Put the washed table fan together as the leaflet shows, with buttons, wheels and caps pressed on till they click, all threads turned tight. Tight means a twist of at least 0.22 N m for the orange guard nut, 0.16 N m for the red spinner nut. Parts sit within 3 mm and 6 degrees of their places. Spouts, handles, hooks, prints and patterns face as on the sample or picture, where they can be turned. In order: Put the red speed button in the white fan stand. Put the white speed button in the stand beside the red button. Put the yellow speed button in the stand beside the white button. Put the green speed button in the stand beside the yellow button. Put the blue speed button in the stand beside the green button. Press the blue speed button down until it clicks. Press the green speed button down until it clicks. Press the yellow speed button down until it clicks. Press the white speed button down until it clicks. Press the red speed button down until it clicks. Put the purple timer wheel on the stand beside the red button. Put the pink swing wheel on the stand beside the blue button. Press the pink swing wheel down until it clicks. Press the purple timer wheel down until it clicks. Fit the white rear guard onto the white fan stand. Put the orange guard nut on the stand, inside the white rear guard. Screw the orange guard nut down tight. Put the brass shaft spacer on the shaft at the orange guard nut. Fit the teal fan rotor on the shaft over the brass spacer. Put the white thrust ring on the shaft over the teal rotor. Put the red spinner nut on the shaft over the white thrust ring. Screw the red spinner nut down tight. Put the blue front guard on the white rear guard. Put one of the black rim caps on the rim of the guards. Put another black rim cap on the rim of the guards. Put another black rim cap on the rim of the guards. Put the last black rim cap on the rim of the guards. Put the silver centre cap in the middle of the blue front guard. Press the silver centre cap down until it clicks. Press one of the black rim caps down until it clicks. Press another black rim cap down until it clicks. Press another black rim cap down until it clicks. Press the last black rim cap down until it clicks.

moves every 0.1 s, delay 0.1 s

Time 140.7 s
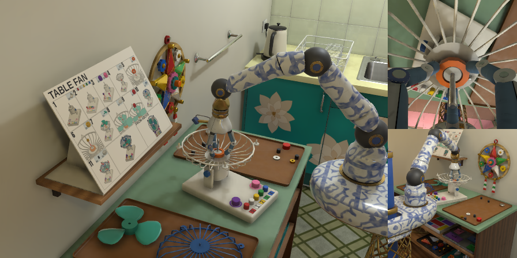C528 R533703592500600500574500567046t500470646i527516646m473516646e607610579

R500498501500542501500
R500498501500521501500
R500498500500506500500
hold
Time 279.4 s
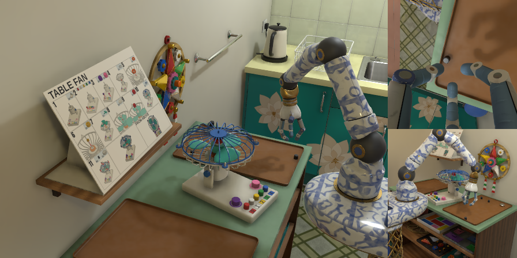C528 R616720649515598488421519559031t500477646i520512646m480512646e623605595

R517528501500496499500
R508517499500498499500
R503507499
R500501500500500500500
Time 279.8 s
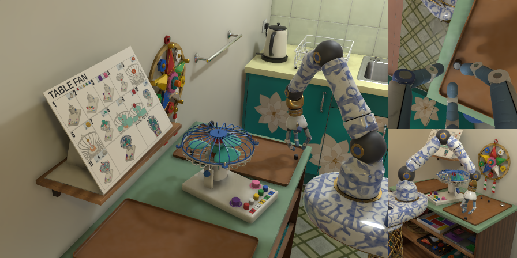C528 R623730649518598488419521554031t500477646i520512646m480512646e623610601

hold
hold
hold
R501507499
R501515498
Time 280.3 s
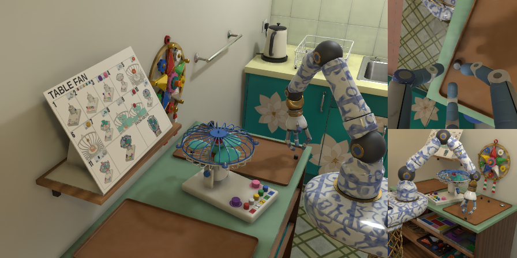C528 R623730650517598488419521554031t500477646i520512646m480512646e623610602

R502518498
R503517498
R503514499
R502512498
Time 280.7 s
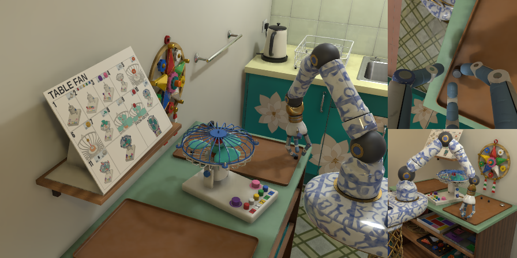C528 R624738649517598488419521554031t500477646i520512646m480512646e622614605

R501507499
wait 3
Ri499499500m501499500
hold
hold
Ri498499500m501499500
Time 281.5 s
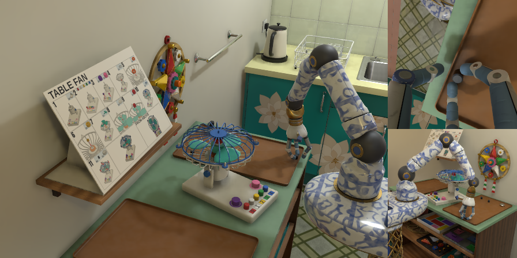C528 R625740648517598488419521554028t500477646i519511646m481511646e622615606

Rm502499500
hold
Ri498499500
Rm502499500
hold
Ri498499500
Rm502499500
hold
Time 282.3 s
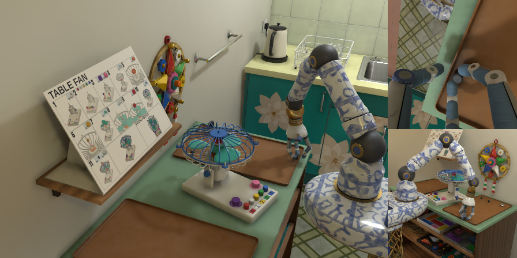C528 R625740648517598488419521554025t500477646i517509646m484509646e622615606

R499498500
R499490500i498500500
R498481500m502500500
R494470498500498500500
